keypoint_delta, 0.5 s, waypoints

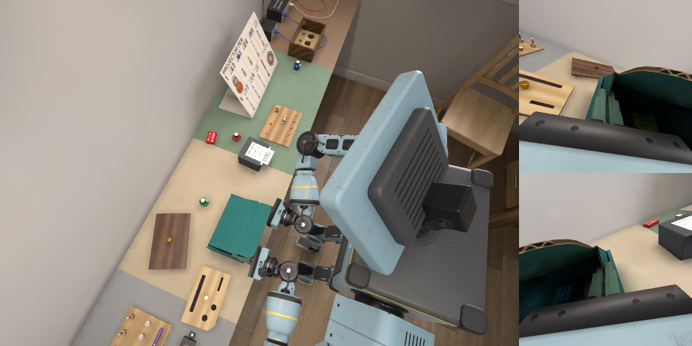R 14 990 258, -89 20 41, 44 13 89, 3. L -60 988 67, -92 21 32, 30 -12 95, 3. Base. Camera 1098, 3 93 37, 100 -3 0

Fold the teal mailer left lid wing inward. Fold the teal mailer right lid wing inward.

R500502501482495465517504537 L500501499513495538489505463 B500500500
